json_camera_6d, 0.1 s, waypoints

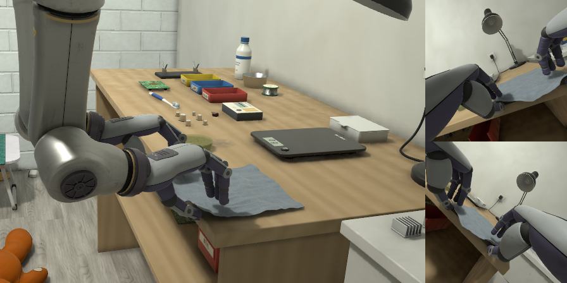R -15 95 829, 44 69 57, 64 -69 34, 28, tips 17 30 137, 24 74 138, 6 76 138, -13 69 134. L -70 50 958, 58 74 35, -72 66 -22, 15, tips 17 -34 137, 23 -63 138, 6 -67 138, -13 -61 134. Camera 368, 6 -95 -31
{"right": {"position": [-0.015, 0.095, 0.829], "rotation": [-0.632, -0.214, 0.745, 0.635, -0.693, 0.340], "gripper": 0.028, "thumb": [0.017, 0.030, 0.137], "index": [0.024, 0.074, 0.138], "middle": [0.006, 0.076, 0.138], "ring": [-0.013, 0.069, 0.134]}, "left": {"position": [-0.070, 0.050, 0.958], "rotation": [0.393, 0.120, -0.911, -0.715, 0.663, -0.221], "gripper": 0.015, "thumb": [0.017, -0.034, 0.137], "index": [0.023, -0.063, 0.138], "middle": [0.006, -0.067, 0.138], "ring": [-0.013, -0.061, 0.134]}}

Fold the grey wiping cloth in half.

{"right": {"position": [-0.017, 0.096, 0.827], "rotation": [-0.633, -0.214, 0.744, 0.637, -0.691, 0.342], "gripper": 0.020, "thumb": [0.017, 0.034, 0.137], "index": [0.025, 0.069, 0.138], "middle": [0.005, 0.072, 0.138], "ring": [-0.012, 0.064, 0.134]}, "left": {"position": [-0.072, 0.052, 0.956], "rotation": [0.393, 0.121, -0.912, -0.716, 0.663, -0.221], "gripper": 0.005, "thumb": [0.017, -0.038, 0.137], "index": [0.022, -0.057, 0.138], "middle": [0.005, -0.062, 0.138], "ring": [-0.012, -0.055, 0.134]}}
